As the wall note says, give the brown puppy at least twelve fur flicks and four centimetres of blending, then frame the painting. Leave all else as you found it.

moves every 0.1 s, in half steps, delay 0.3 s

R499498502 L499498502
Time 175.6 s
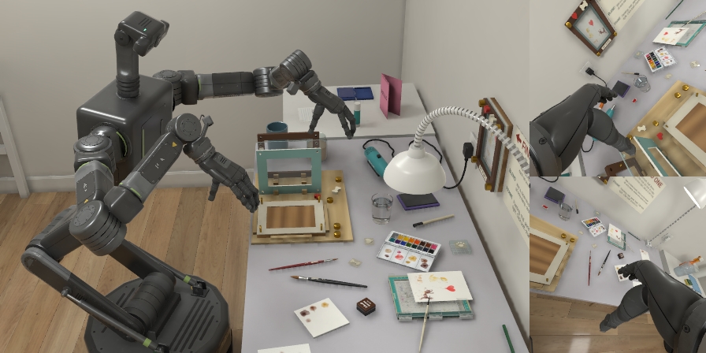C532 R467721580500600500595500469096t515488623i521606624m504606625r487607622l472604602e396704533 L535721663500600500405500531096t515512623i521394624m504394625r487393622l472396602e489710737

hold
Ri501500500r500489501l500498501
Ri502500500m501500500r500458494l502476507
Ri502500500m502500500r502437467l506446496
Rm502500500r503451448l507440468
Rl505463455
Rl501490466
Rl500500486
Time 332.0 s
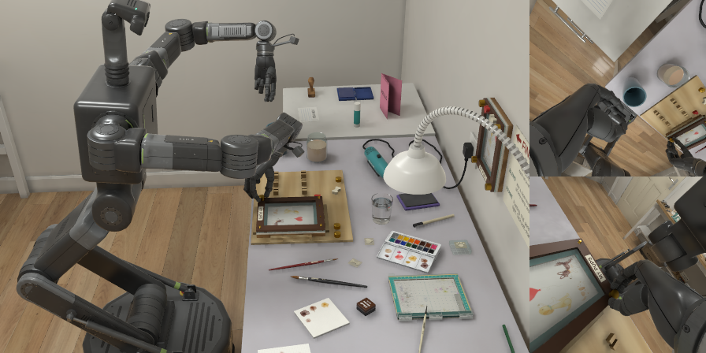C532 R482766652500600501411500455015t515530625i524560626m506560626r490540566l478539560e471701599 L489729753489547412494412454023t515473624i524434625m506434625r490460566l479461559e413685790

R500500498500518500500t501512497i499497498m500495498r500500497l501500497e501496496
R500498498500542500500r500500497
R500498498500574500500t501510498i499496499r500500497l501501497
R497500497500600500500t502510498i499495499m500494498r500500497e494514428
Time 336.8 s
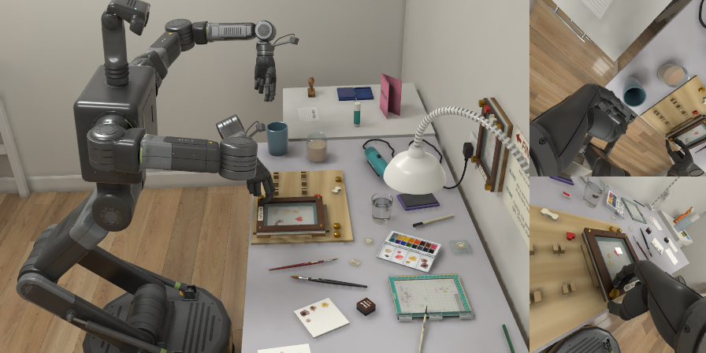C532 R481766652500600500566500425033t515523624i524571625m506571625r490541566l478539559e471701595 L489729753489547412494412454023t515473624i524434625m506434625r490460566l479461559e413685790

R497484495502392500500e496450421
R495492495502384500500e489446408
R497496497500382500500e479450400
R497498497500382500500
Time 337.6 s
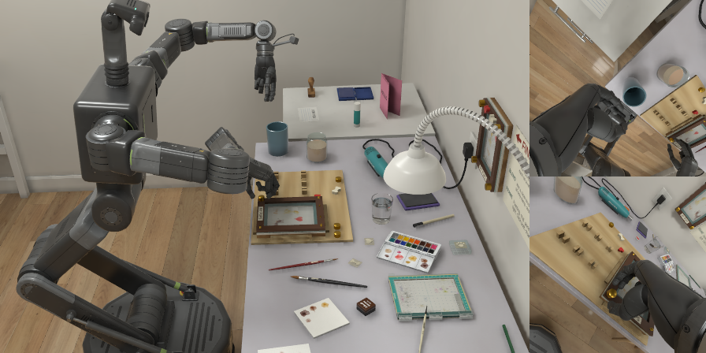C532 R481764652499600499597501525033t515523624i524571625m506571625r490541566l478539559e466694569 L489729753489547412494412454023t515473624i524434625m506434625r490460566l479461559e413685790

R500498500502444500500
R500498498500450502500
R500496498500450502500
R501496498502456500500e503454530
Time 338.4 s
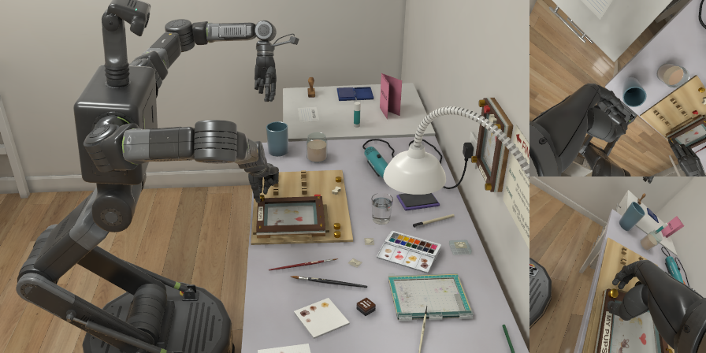C532 R481764651499600499529501596033t515523624i524571625m506571625r490541566l478539559e462671565 L489729753489547412494412454023t515473624i524434625m506434625r490460566l479461559e413684790

R498498499500462500500e499568488
R498500500500444500500e503586503
R500498498500414500500
R500498498500394500500
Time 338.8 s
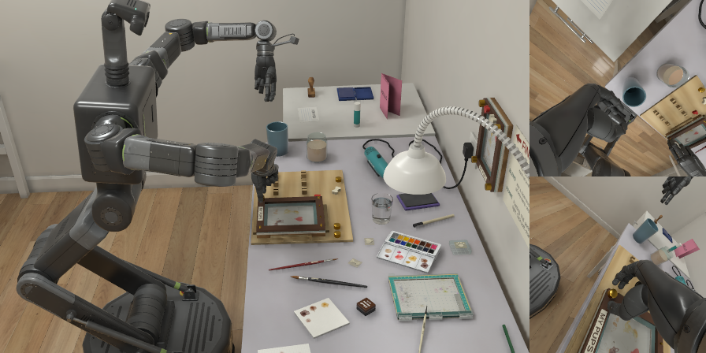C532 R482764651500600500502500600033t515523624i524571625m506571625r490541566l478539559e461684560 L489729753489547412494412454023t515473624i524434625m506434625r490460566l479461559e413685790

R498498499502384500500
R498500500500380500500
R498498500500380498500e529502608
R498500499500382498500t500504500i500496500m500495500
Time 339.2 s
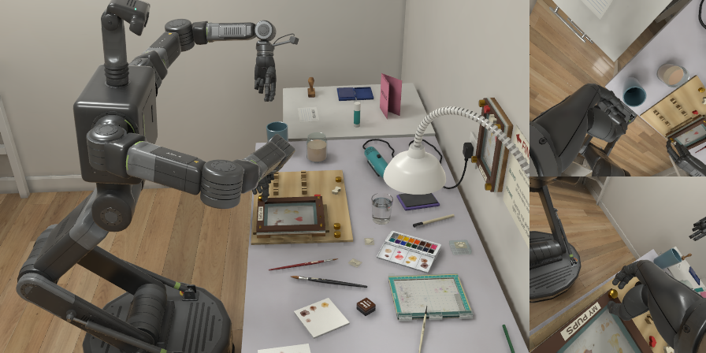C532 R482764651500600499447500585033t515523624i524571625m506571625r490541566l478539559e464699566 L489729753489547412494412454023t515473624i524434625m506434625r490460566l479461559e413685790

R499502496500382498500e518486603
R500506498498394499500t500504500i500496500m500495500
R501506498498420499500t500503500i500496500m500495500
R500506498498450499500t500503500i500496500m500495500
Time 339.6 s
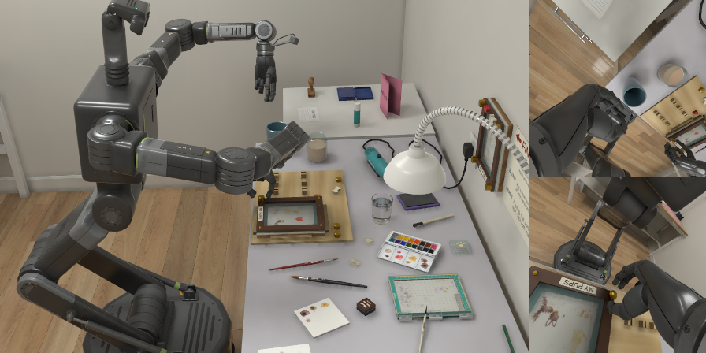C532 R481764652500600501401500515031t515524624i524570625m506570625r490541566l478539559e470702586 L489729754489547412494412454023t515473624i524434625m506434625r490460566l479461559e413685790

R499504496t500503500i500496500m500495500
R500502498500494498500t500504500i500496500m500495500
Rt500499500i500496500m500495500
Ri500496500m500500499
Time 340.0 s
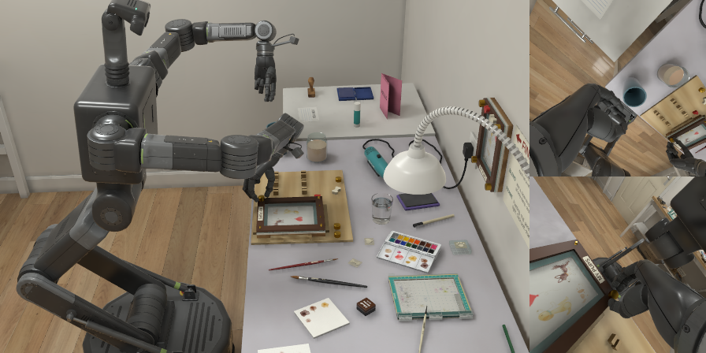C532 R481765652499600501408499460021t515528624i524565625m506563625r490541566l478539559e471700599 L489729754489547412494412454023t515473624i524434625m506434625r490460566l479461559e413685790

Ri500496500m500500499
R500500498500510498500i500496500
R500500498500528500500t500503500i500499500m500498500e499498488
R499498496500556500500t501508499i499498499m500496499r500500498l501501499
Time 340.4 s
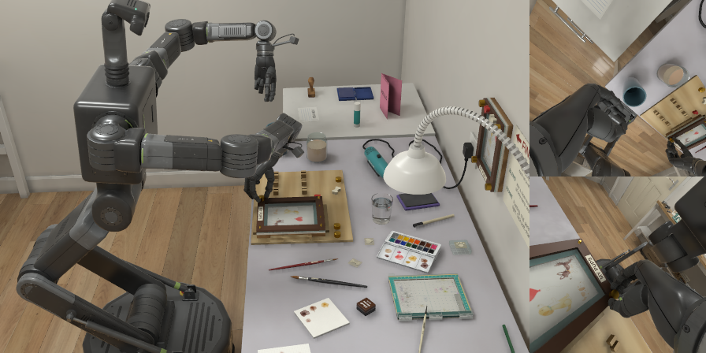C532 R481766652500600500411500455016t515528624i524559625m506559626r490541566l478539559e471700599 L489729753489547412494412454023t515473624i524434625m506434625r490460566l479461559e413685790

R499498496500586500500t501512497i499496498m500494498r500500497l501500497
R498500499500606500500t501508497l501500497e492512420
R498498499502614500500t501508497r500500497l501500497
R497498497502614500500t501509498m499492497r500500497e479502400
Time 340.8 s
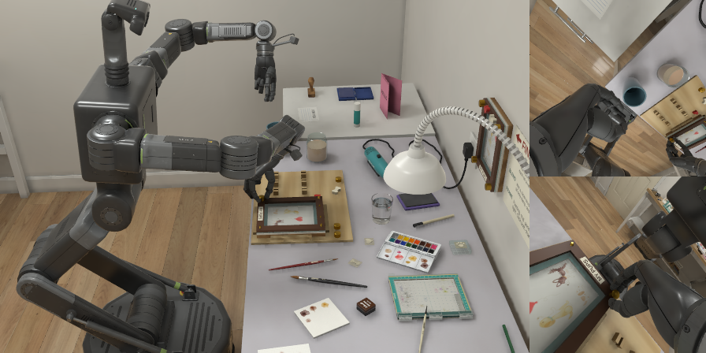C532 R482766651500600500403500474014t515530624i524558626m506560626r490541566l479539559e471701596 L489729754489547412494412454023t515473624i524434625m506434625r490460566l479461559e413685790

R499498496500614500500i499495498l500500498
R499498496500614500500r500500497l500500498
R499498496501612498500t501509497m500491496l500500498e466482413
R499498496501600498500r500501497l500501498e475458434
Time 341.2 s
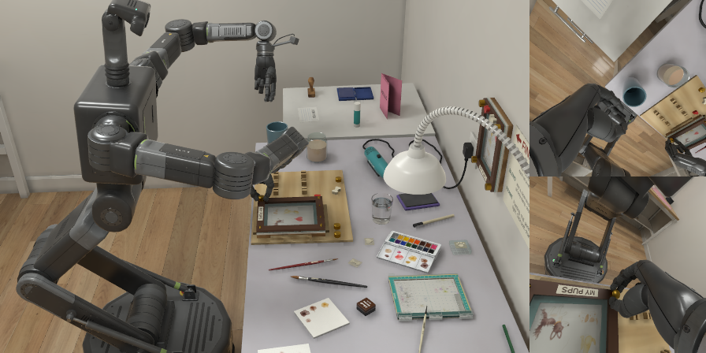C532 R481766651500600500413500550012t515531623i524557625m506560626r490540562l479539555e468703577 L489729753489547412494412454023t515473624i524434625m506434625r490460566l479461559e413685790

R499498496502578500500e488436466
R499498496500560500500e498422490
R499498496500554498500r500501498l500501499e501414504
R499498494500552498500
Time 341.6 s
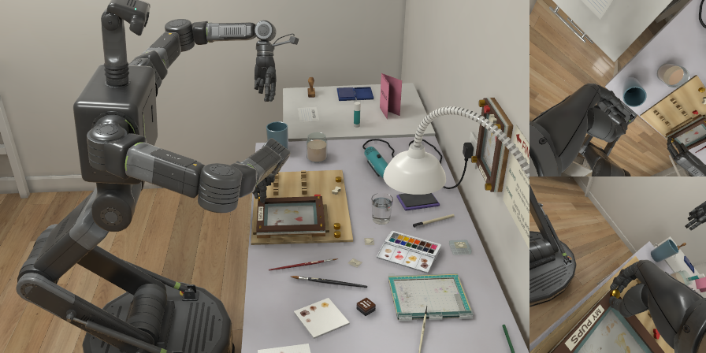C532 R481766652500600499474501596012t515532623i524558625m507561626r490540559l479540553e461698560 L489729753489547412494412454023t515473624i524434625m506434625r490460566l479461559e413685790

R499498494500550500500
R499498494500548500500t501508498r499501499l500501499
R497498495500548498500
R497498495500548498500
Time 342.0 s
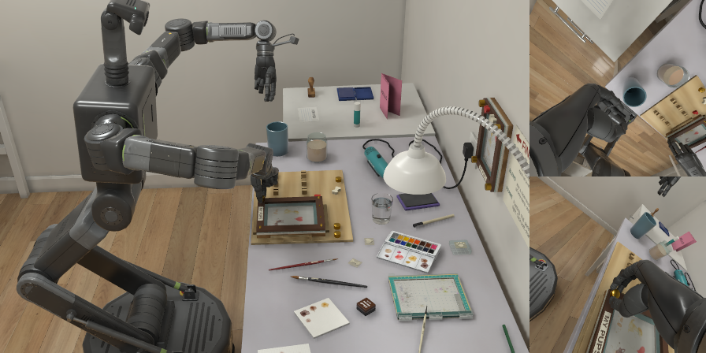C532 R481766652500600500515500599012t515532623i524558625m507561626r490542556l478541551e461683560 L489729754489547412494412454023t515473624i524434625m506434625r490460566l479461559e413684790

R499500494498556499500
R499500494498576499500e506556509
R499498496498596499500
R499498496500608498500e526554558
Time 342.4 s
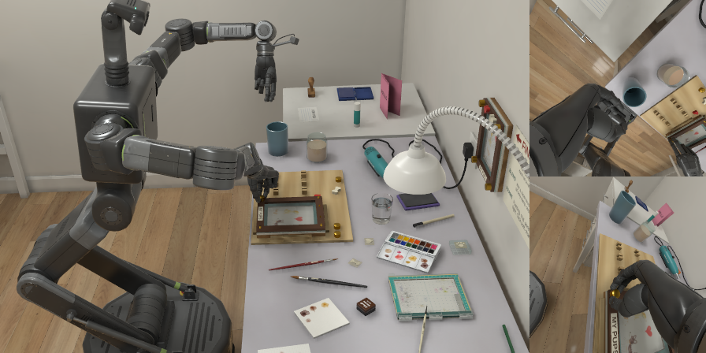C532 R481766652499600500547500588012t515533623i524558625m507561626r490543556l478542551e460686558 L489729753489547412494412454023t515473624i524434625m506434625r490460566l479461559e413684790

R499498496500614498500
R499498496498616499500e531548600
R499498496498616499500
R497498497498614500500t499507498i498496499m499492496r500501500e523514610
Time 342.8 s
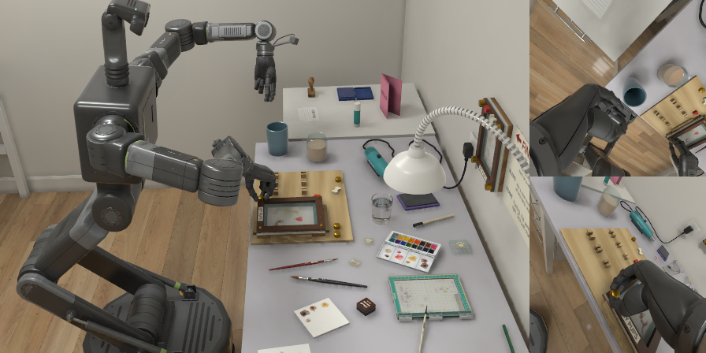C532 R481766652499600500590501543012t516532624i524558625m507561626r490543556l478542551e463697563 L489729754489547412494412454023t515473624i524434625m506434625r490460566l479461559e413685790

R495498497498610500500t499506498i499497499m499493496e524474603
R495498497496586501500t499507498e518458586
R495498497498560500500t499506499m500495498e509466557
R495496497500530500500t500502500i500499500m500499500
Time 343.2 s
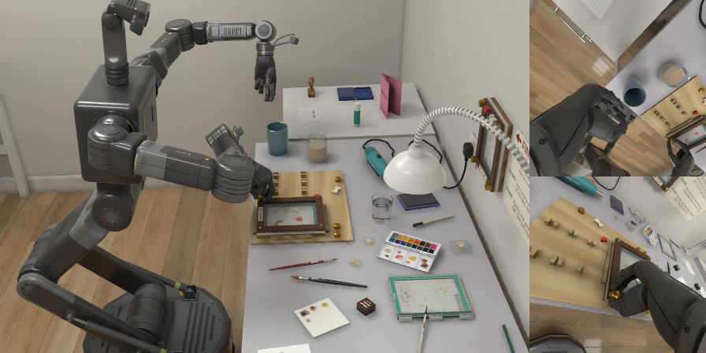C532 R482766652500600501596501472012t516532624i524558625m507560625r490543556l478542551e468706583 L489729754489547412494412454023t515473624i524434625m506434625r490460566l479461559e413685790

R495496497500510500500t500499500i500501500m500501500
Rt500499500i500502500m500501500
R498498499t500498500i499502500m500502500
Rt500498500i499502500m500503500
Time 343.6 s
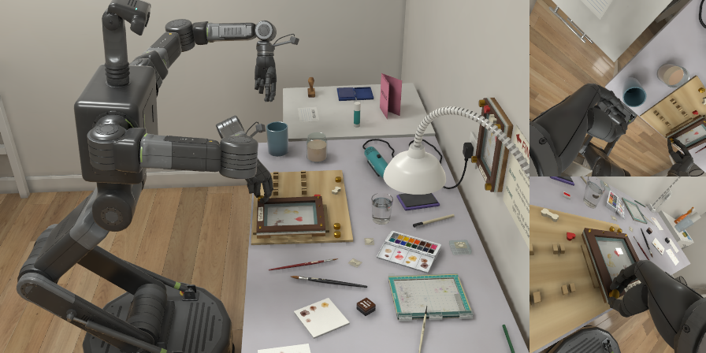C532 R482766652500600500565500424013t516531624i524558625m506560625r490543556l478542551e471699595 L489729754489547412494412454023t515473624i524434625m506434625r490460566l479461559e413685790

Rt499494500i500508500m500508500r500499502l500499501
Rt499494500i500510500m500508500r500498503l500498504
Rt499496500i500507500r500498507l501497504
Rr500500505l501499505
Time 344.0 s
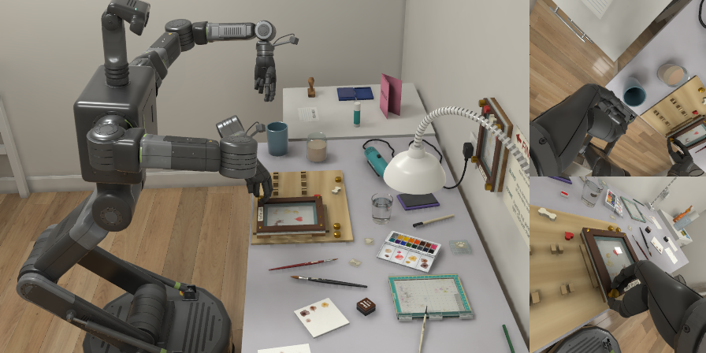C532 R481766651500600500565500424017t517529624i524561625m506562625r490543556l478542551e471699595 L489729753489547412494412454023t515473624i524434625m506434625r490460566l479461559e413685790

Rr500500503
Rr500500502l501500502
Rr500500502l500500502
Rr500500502l500500502
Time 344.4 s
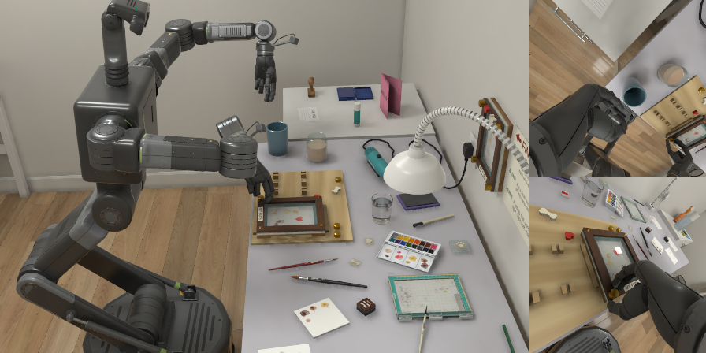C532 R481766652500600500565500424032t516523624i524571625m506570625r490541562l478539555e471699595 L489729753489547412494412454023t515473624i524434625m506434625r490460566l479461559e413685790

hold
Rr500499501l501500501
Rr500499501e498516500
Re495532497
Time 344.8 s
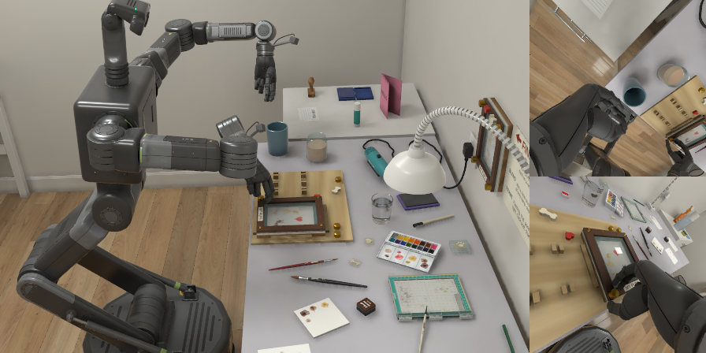C532 R481766652500600500565500424032t515523624i524571625m506570625r490541564l478539558e471699595 L489729753489547412494412454023t515473624i524434625m506434625r490460566l479461559e413685790

R498498499500494500500e494536491
R500490498500458500500
R497484497500414500500
R497486495501388498500
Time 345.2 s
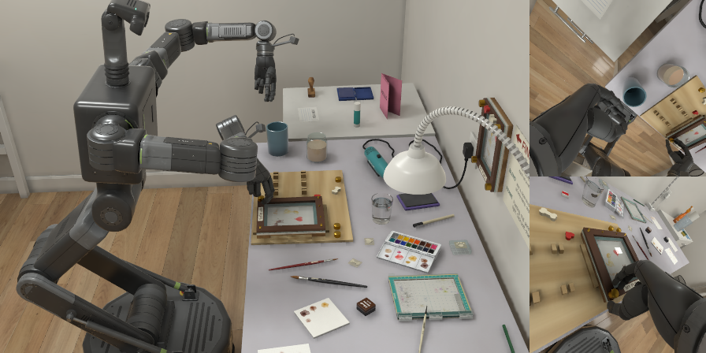C532 R481766652499600500565500424032t515523624i524571625m506570625r490540566l479539559e471702595 L489729753489547412494412454023t515473624i524434625m506434625r490460566l479461559e413685790

R497494497502380500500e487446407
R498498499500380500500
R498496499500382500500e470454404
R497496497502380500500
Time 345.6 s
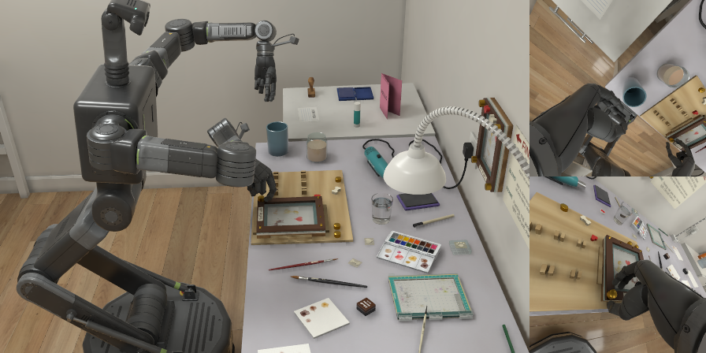C532 R481764651500600500594500466032t515523624i524571625m506570625r490540566l479539559e470698584 L489729754489547412494412454023t515473624i524434625m506434625r490460566l479461559e413685790

R497498497502384501500e469444435
R500498498502406501500
R502496500502434500500
R502496500502448500500e498440519
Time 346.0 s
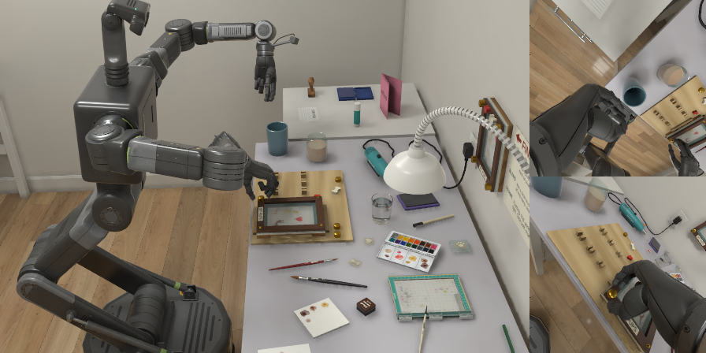C532 R481764651500600499592501540032t515523624i524571625m506570625r490540566l479539559e464688565 L489729753489547412494412454023t515473624i524434625m506434625r490460566l479461559e413685790

R498498499500450502500
R498498499500454502500e505408565 Le500498500
R499500496502464500500e503434557
R504496499501474498500
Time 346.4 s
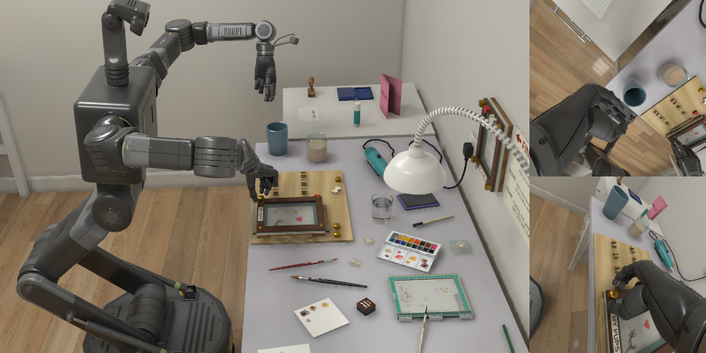C532 R481764651500600499552501586032t515523624i524571625m506570625r490540566l479539559e461677562 L489729753489547412494412454023t515473624i524434625m506434625r490460566l479461559e413685790

R502496500502478500500
R500496498500478500500
R497498495500478500500e498566457
R498498499500478500500
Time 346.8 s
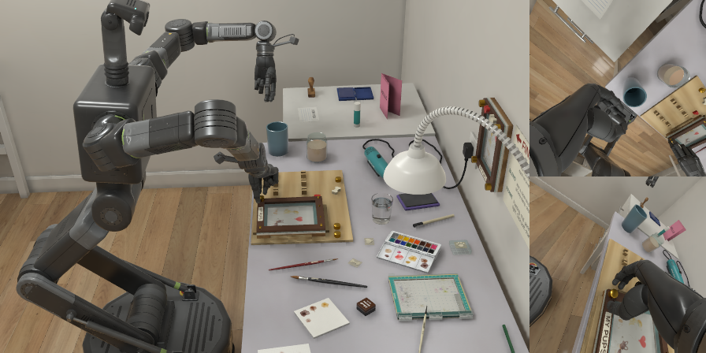C532 R481764651500600499523501597032t515523624i524571625m506570625r490540566l479539559e462664572 L489730754489547412494412454023t515473624i524434625m506434625r490460566l479461559e413685790

R498500500500478500500e498554474
R498498500500478500500
R498498499500478500500e499546486
R500496498502480500500
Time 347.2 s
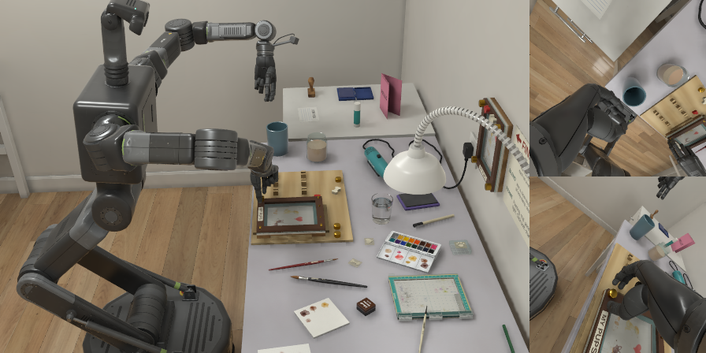C532 R481764651500600500509500600032t515523624i524571625m506570625r490540566l479539559e462676563 L489729753489547412494412454023t515473624i524434625m506434625r490460566l479461559e413685790

R497500497502470500500e498554492
R500498498500438500500e507572515
R500500498498406500500
R500498500500388500500
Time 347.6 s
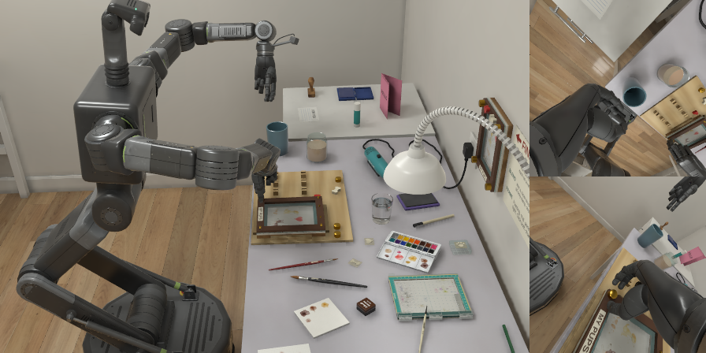C532 R481764651500600500492500600032t515523624i524571625m506570625r490540566l479539559e461686560 L489729753489547412494412454023t515473624i524434625m506434625r490460566l479461559e413685790

R498498500500384500500e534520595
R498498500500380500500
R498498499500380500500t500502500i500497500m500497500e528496611
R498500499500380498500t500505500i500495500m500495500
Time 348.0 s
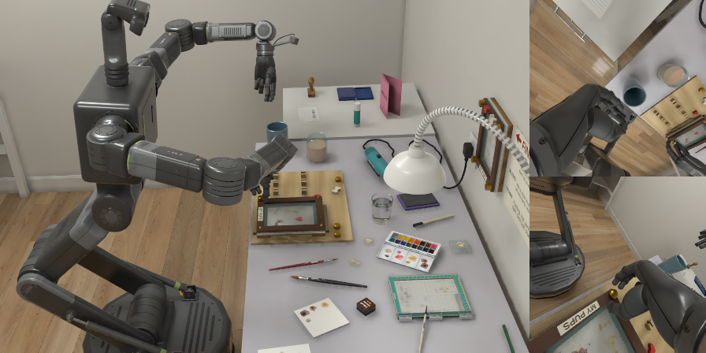C532 R482764651500600500438500578032t515523624i524571625m506570625r490540566l479539559e465698568 L489729753489547412494412454023t515473624i524434625m506434625r490460566l479461559e413685790

R500502498500386498500i500495500m500495500e512488598
R500506498498408499500t499504500i500495500m500495500
R500508498498432499500t499504500i500495500m500495500
R499506496500464498500t500504500i500495500m500495500
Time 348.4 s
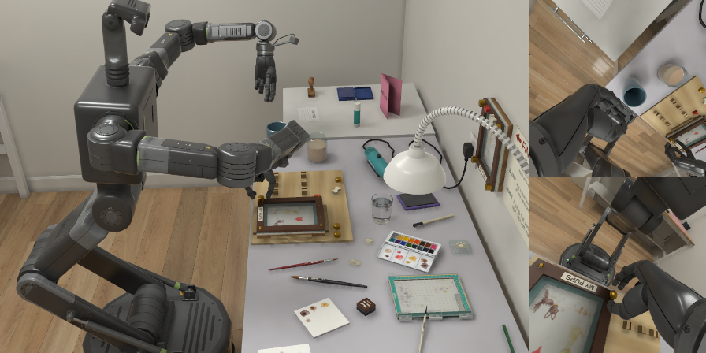C532 R481764651499600501401499515030t516524624i524569625m506569625r490540566l479539559e471699589 L489729754489547412494412454023t515473624i524434625m506434625r490460566l479461559e413685790

R499504496500488498500t500504500i500495500m500495500
Rt500499500i500495500m500495500
Ri500494500m500500499
Rt501504499i500499499m500498499
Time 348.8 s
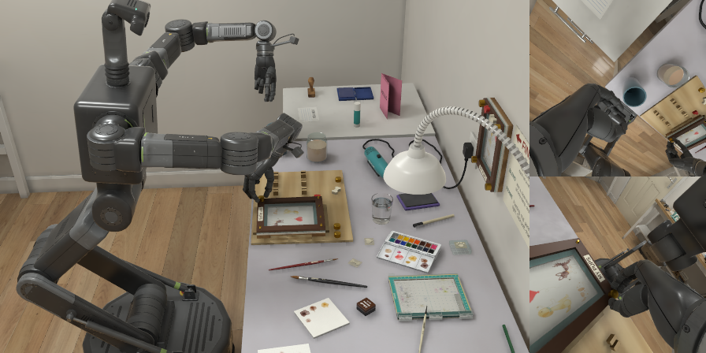C532 R481766652500600501411500455017t515530624i524562626m506561625r490540566l479539559e471699599 L489729754489547412494412454023t515473624i524434625m506434625r490460566l479461559e413685790

R500500498500504500500t501510498i499498499m500497499r500500499l500500499
R500500498500518500500t501512497i499497498m500495498r500500497l500500497
R500500498500540500500m500495498e500502482
R500500498500572500500r500500497l501501497
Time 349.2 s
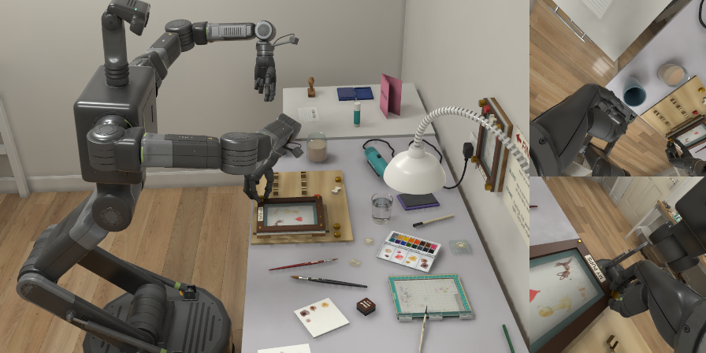C532 R481766651500600500411500455015t515529624i524558626m506560625r490540566l479539559e471699599 L489729753489547412494412454023t515473624i524434625m506434625r490460566l479461559e413685790

R500498498500598500500i499495499m500494498r500500497
R497498497500610500500t502511497i498494498m499493497l501501498e488508411
R497498497500614500500t502513497m499492497r500500497l500500498
R499498496500616498500l500500498e474496397
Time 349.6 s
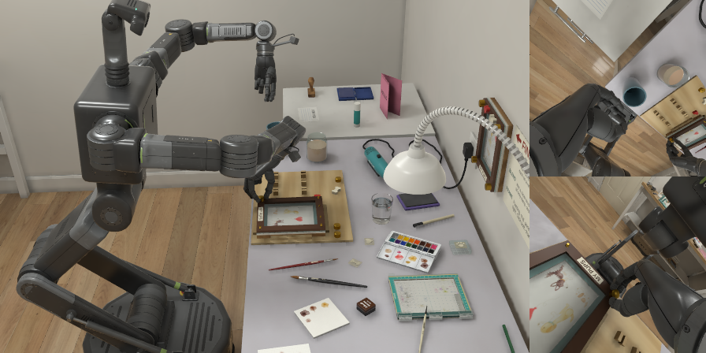C532 R481766651500600500404500474013t514531624i524558625m506560625r490540563l479539556e471699595 L489729754489547412494412454023t515473624i524434625m506434625r490460566l479461559e413685790

R499500496501616498500r500501497l500500498
R499500496502614500500l500501498e469476409
R499500496502610500500
R500498498502592500500t503511497i499493498m500491496r500501499l500501499e481448453
